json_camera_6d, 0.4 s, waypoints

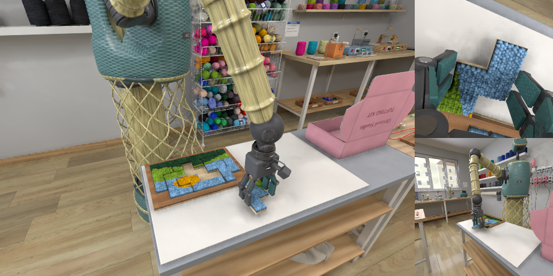R 156 172 654, 1 86 51, -90 24 -37, 78. Camera 537, -1 -86 -51
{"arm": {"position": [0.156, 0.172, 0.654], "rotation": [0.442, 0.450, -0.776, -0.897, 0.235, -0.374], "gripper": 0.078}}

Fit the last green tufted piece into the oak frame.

{"arm": {"position": [0.118, 0.133, 0.666], "rotation": [0.715, 0.348, -0.606, -0.699, 0.370, -0.612], "gripper": 0.067}}
